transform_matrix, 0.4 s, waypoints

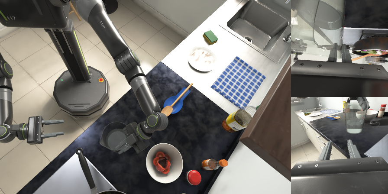R 588 134 995, -13 98 -17, 99 13 0, 43. L 698 398 1036, 37 -67 -64, 85 53 -7, 11. Camera 796 419 1779, -41 12 -91, 6 99 10
right matrix: -0.021 0.991 -0.129 0.588 0.172 0.131 0.976 0.134 0.985 -0.002 -0.173 0.995; gripper: 0.043
left matrix: -0.386 0.846 0.367 0.698 0.520 0.528 -0.671 0.398 -0.762 -0.068 -0.644 1.036; gripper: 0.011

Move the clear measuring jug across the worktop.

right matrix: -0.021 0.991 -0.129 0.587 0.171 0.131 0.977 0.134 0.985 -0.001 -0.173 0.995
left matrix: -0.513 0.675 0.530 0.693 0.390 0.734 -0.556 0.399 -0.764 -0.078 -0.640 1.052; gripper: 0.000
